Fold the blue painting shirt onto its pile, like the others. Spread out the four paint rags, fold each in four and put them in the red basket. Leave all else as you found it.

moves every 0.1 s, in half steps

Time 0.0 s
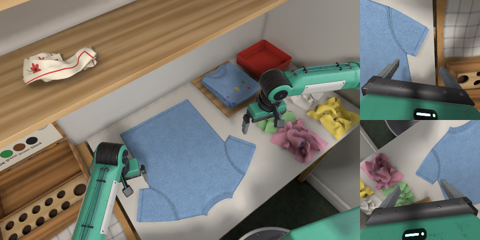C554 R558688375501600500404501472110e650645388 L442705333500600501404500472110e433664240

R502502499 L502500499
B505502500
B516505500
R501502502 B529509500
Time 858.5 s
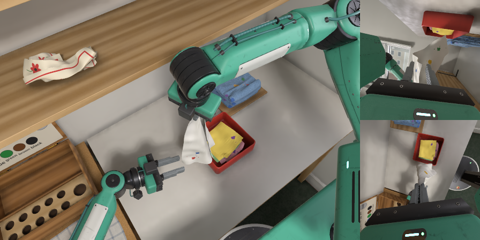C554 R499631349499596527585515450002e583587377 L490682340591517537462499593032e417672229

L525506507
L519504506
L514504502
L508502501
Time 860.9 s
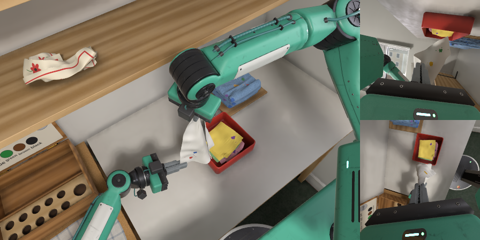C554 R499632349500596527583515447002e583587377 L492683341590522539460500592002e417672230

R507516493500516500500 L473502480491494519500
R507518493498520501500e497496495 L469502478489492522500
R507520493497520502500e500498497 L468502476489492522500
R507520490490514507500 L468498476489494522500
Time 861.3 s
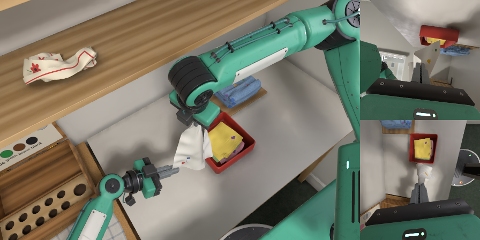C554 R500636347503597525575515436002e582586376 L485683336583538541455500589002e416665224

R507520490482510513500 L470496475489494522500
R509518491479508515500 L473492475487494524500
R510518490477508516500 L474488474487494524500
R510518490477508516500 L475484471489494522500
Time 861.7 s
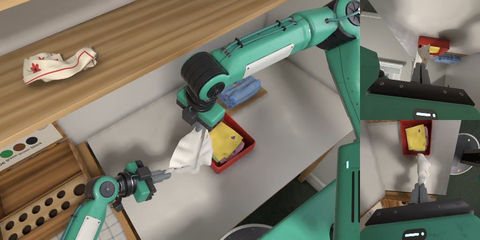C554 R501639345493599510570512429002e587591383 L478681330573555541451500587002e417659218

R510518490478508513500 L476484470489494522500
R510518490478508513500 L479484471489494522500
R509520491479508515500e532526529 L480482472489494522500
R509522491479508515500 L482482474487496524500
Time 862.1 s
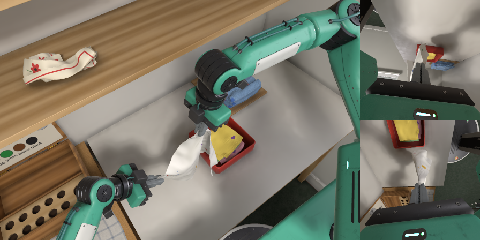C554 R503643343482598495564507424002e594598390 L473677324560570539447498585002e418654214

R510522490480506514500 L483484473486496522500
R510526490483504514500 L484486474486496522500
R509528491486504515500 L484486474487498524500
R510530490487504516500 L486486473486498525500
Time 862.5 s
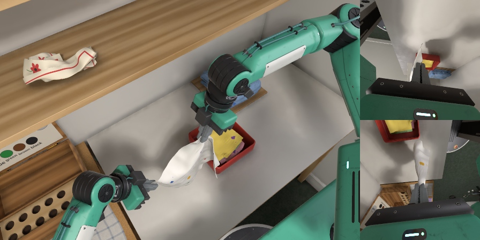C554 R504648342473595485561505421002e600605395 L469674320548581534446497584002e418651214

R510534490489502515500 L489486474485498523500e494482516
R510538490488502514500 L489484474485498523500e497480520
R509538489488502514500 L489484474485498523500
R509542489489502515500 L492486474486498522500
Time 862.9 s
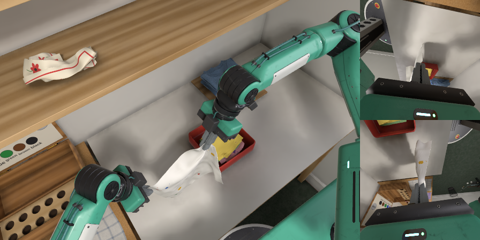C554 R505657339461589476559504419002e606613400 L466670313531592524445497583002e417648217

R510542490489504515500 L494484475487498524500
R510542490488504514500e528534515 L494486475486498522500
R510540490489502513500 L497486478487498519500
R509532491493502510500 L497490482490498517500
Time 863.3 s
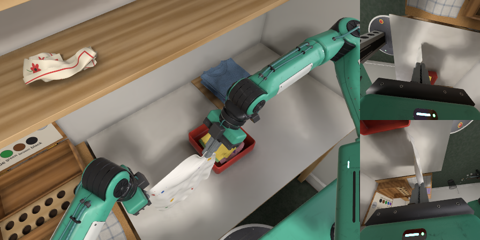C554 R507665337452583470557504418002e612620404 L464667308516597515444496583002e416645221

R505522494495502506500 L499494488492498513500
R505512497 L501496492
R503506498
hold
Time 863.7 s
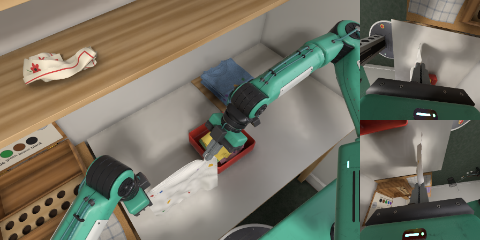C554 R507667337450581469556503417002e613623404 L464666307512598513444496582002e416644223

L503502500
hold
hold
hold
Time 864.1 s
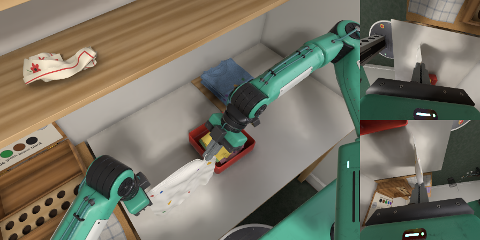C554 R507667337450581469556503417002e613623404 L464667307512598513444496583002e416644223

hold
hold
hold
hold
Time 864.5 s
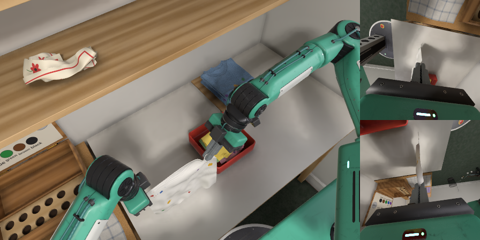C554 R507667337450581469556503417002e613623404 L464667307512598513444496583002e416644223

hold
hold
hold
hold
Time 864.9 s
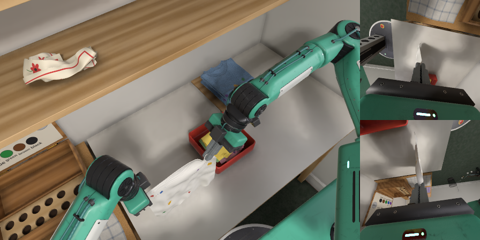C554 R507667337450581469556503417002e613623404 L464667307512598513444496583002e416644223

hold
hold
hold
hold
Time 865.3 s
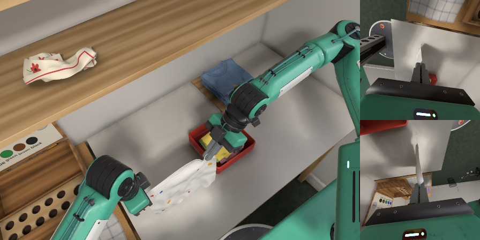C554 R507667337450581469556503417002e613623404 L464667307512598513444496583002e416644223

hold
hold
hold
hold
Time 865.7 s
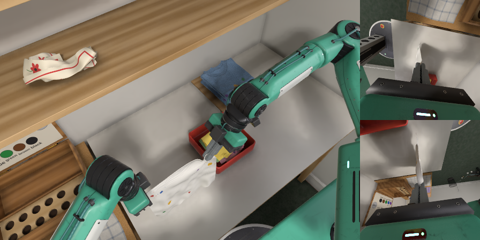C554 R507667337450581469556503417002e613623404 L464667307512598513444496583002e416644223

hold
hold
hold
hold
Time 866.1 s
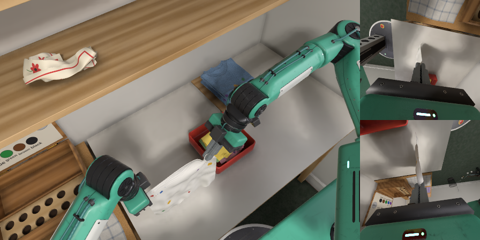C554 R507667337450581469556503417002e613623404 L464667307512598513444496583002e416644223

hold
hold
hold
hold
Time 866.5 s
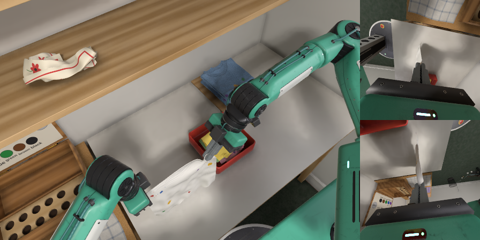C554 R507667337450581469556503417002e613623404 L464667307512598513444496583002e416644223

hold
R500506507 L499506506
R496514515499500498500 L495514513497500500500
R490522527496500498500 L487522524495500496500
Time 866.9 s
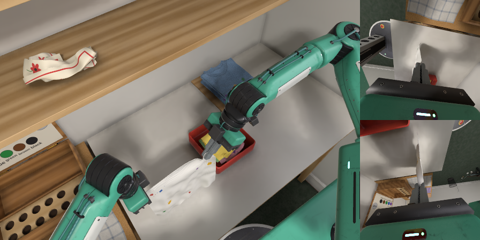C554 R506669339451581469557502418002e613624405 L463668309513598512444498583002e415645224

R484528533495500496500 L480528531495500496500
R482530537495502493500 L477530536495500496500
R478532538496504491500 L477530536493500497500
R474530540496506491500e481516501 L475530537492500496500
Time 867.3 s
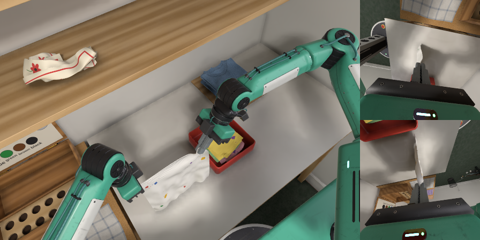C554 R501675347455583466555496417002e611630406 L457675317516598507444504583002e414647230

R474530540494506492500e481514501 L474530540492498496500e499502537
R474528540495508493500e480512499 L474530540494500495500
R476530539497508492500 L476528539495500496500
R476532539497508492500 L476530539495500496500
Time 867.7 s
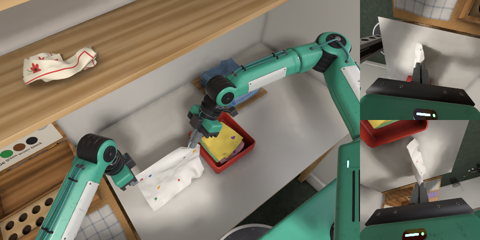C554 R495682356458584466550490414002e607634406 L451681326520598502444510582002e414649237

R476532539496508491500 L474530540495500496500
R475532537497508492500 L475532537493500497500
R475532537497510492500 L477534536494500499500
R477534536497510492500e476512497 L477536536496498498500
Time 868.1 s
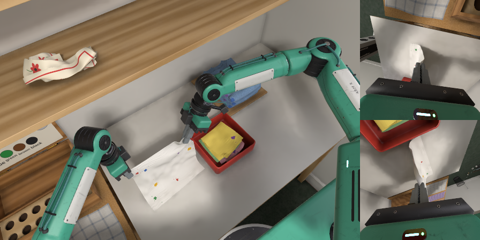C554 R490689364462586466544484412002e602638406 L446688334523597497445515582002e414651245

R478538535499510491500e475508496 L478536535496498498500
R478540535500512493500 L478538535496500498500
R478540535500512493500 L478540535
R479540537499510491500 L480540534499500498500
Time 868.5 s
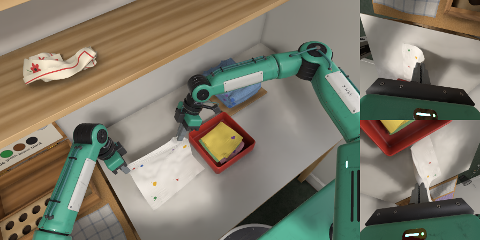C554 R485696371464587468537481409002e597641405 L441695341524597495445518581002e414655252

R480540534499510491500 L479540532496500498500e505510535
R479542532497512490500 L479540532496500498500e506504540
R479542532496512488500 L479542532497500500500e507510541
R480542534494512487500 L479542532497500500500e509516540
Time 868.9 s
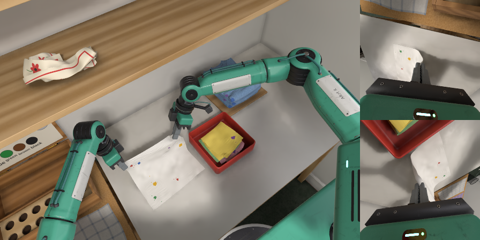C554 R479706379469590468526476407002e590645404 L435705349526596492445522581002e415657259

R480540534492512486500 L480542534496500498500e511516539
R480542534494512485500 L481540533
R480544531494510485500 L480542531497500500500
R479540532495510486500 L479540532496500498500
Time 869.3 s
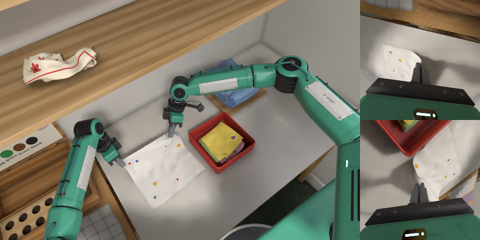C554 R475714385476591465517469406002e581650401 L431713356528596490446525580002e418661268

R479540532495512486500 L479540532
R478540535497512485500 L480538534
R478540535497510485500 L480538534500498500500
R479538532498510487500e436522462 L479536532
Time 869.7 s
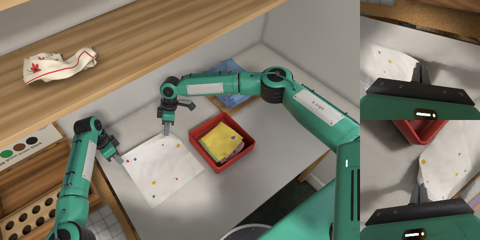C554 R469723394484592464505464407002e570656395 L425722364529595488445527579002e421664276

R482534530498510487500e438518458 L479532529500500500500
R486526522499508491500e443518462 L486524522
R492518516498504494500e454516466 L492518516498500501500
R497510507500502497500
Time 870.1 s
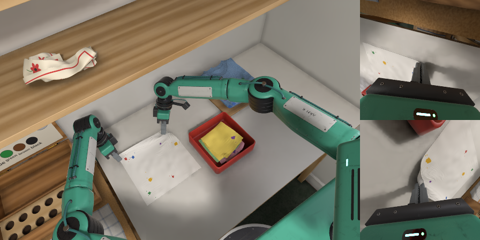C554 R466728398488592463498462407002e560659388 L422726368530595488446527579002e424666283

R501504502 L501504502
hold
hold
hold
hold
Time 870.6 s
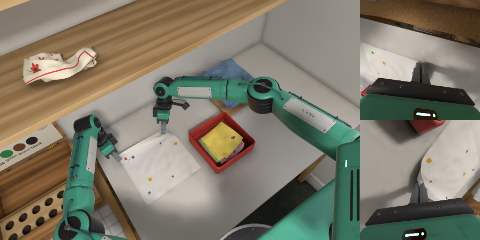C554 R466728399488592463498463407002e559660387 L422727369529595488446527579002e425667284

hold
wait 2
R504500502500500500510 L500500500500500500510
R505500507500500500512 L497500502500500500513
R506500513 L493498507
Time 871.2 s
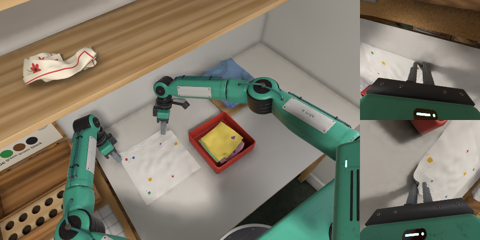C554 R466728400489592463498463407014e559660387 L421727369529595487446527579015e425667284

R508500521502500499509 L491496511501500502508
R511498536510504497500 L484496516503496505500
R512496545519506496507 L481494518506494508507
R515494546525508494500 L482490515506490513500
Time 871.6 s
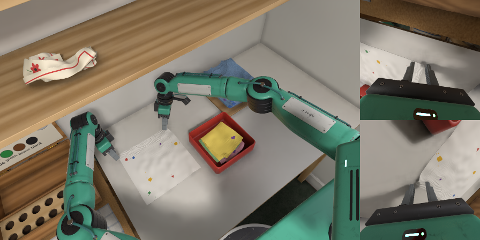C554 R468728408490596472494472404030e559658387 L417726373526596491442523578030e426666287

R514490537527508493500 L488488514506488513500e500484503
R509484520520506493500 L493484507505482514500e495484493
R505480507514506495504 L498480501503476515505e492486489
R503478498513504494500 L503478498503472515500e490484485
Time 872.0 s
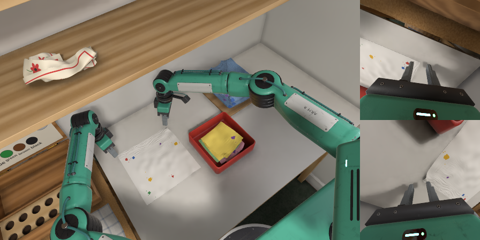C554 R469724412493599486488486402034e560653388 L416722374517599497429514569035e424663284

R504476495513504494500 L505478497502472513500
R504482492511504495500 L507484495502472513500
R504490492508504494505 L508492497501472512504
R501496492507504495500 L510496497500470510500
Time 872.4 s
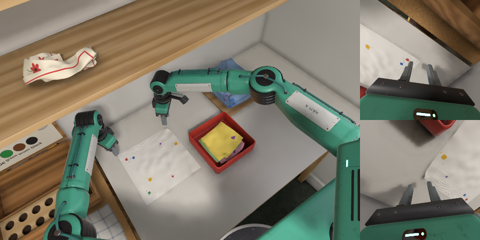C554 R469720411498600494485494401039e559648388 L416719374508600501415506553039e422660280

R502498489506502498500 L512498496499470508500
R504502488504502499500 L517500496497470507500
R504502485504504499504 L519500496499470506504
R503502483503502498500 L520502498499472506500
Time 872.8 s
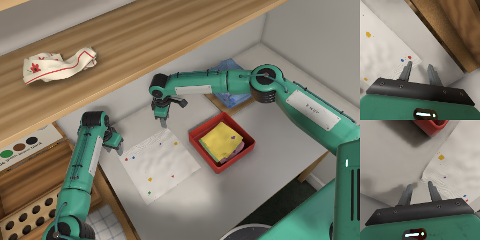C554 R469721408499600498483497402043e559647388 L420719373503600501405502532043e421660279

R504502485505502497500 L519502496499474506500
R504502488 L518502497499480506500
R503502490 L513502498498486504500e503494508
L507502500498492501500e503492508
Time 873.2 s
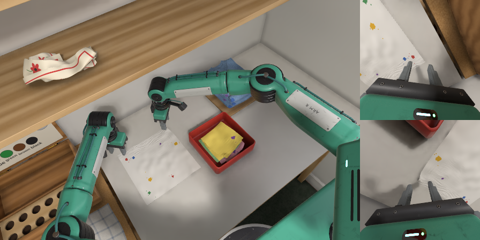C554 R469721406500600499482499402043e559646387 L422720373500600500402500519043e421660279

R503500498
L502500499
hold
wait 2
R503506498 L503506500
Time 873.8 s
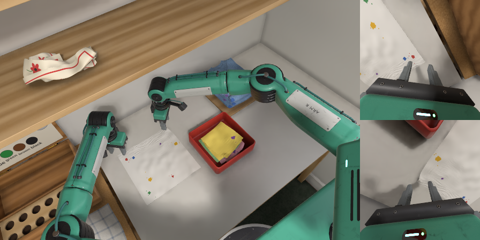C554 R469721406500600499482499402043e559646387 L422720373500600500402500518043e421659279

R503512498 L501512504
R503522498e493508493 L500520507
R502528499 L500526507
R500530497503500500500 L501530504
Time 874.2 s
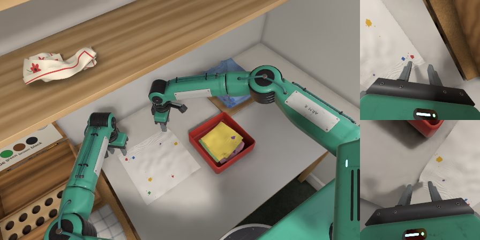C554 R469724406500600499482499402043e558647387 L422723374500600500402500518043e422661281

R503532498 L501532502
R503532498500500500500 L503532500
R503530498 L502530499
R502522499 L502524499
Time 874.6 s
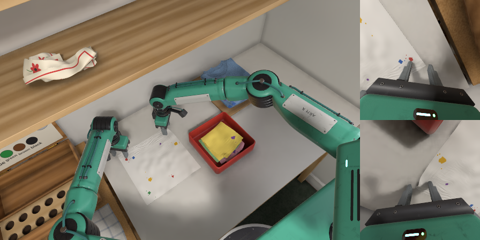C554 R469731405500600500482500402043e557651386 L422729375500600500402500519043e423664281

R503516500 L502516499
R504512499 L502512499
hold
R503512500500500500496 L502510499500500500496
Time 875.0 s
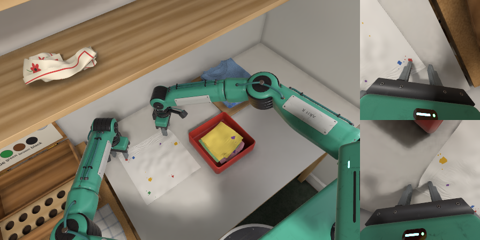C554 R469732405500600500482500402043e557653386 L422731375500600500402500518043e423665282

L504510499
R503512498502500499491 L504510499500500503495
hold
L502510499500500503497
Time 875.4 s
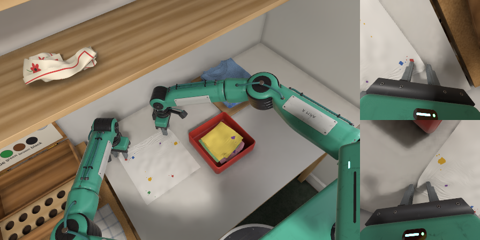C554 R469732405500600499482499402034e557653386 L422731375500600500402500518035e423665282

hold
R503512500502500499495 L500510500500500500497
L502510499
hold
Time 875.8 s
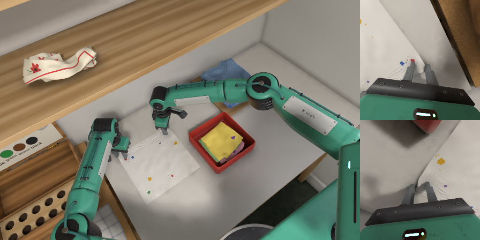C554 R469732405500600500482500402030e557653386 L422731374501600501402501518029e423665282

hold
R504512499500500500494 L502510499500500503495
hold
R504512502502502499495 L502510499498500501495
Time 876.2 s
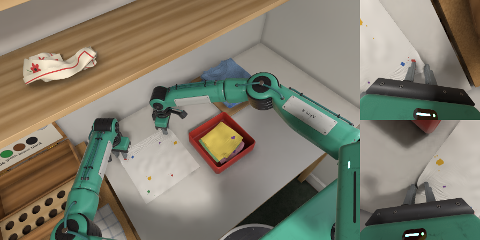C554 R469732405500600499482499402024e557653386 L423731375500600501402500518024e423665282

hold
R504512502 L499510498501500502497
hold
R504512502503500500495 L499510498498500501497
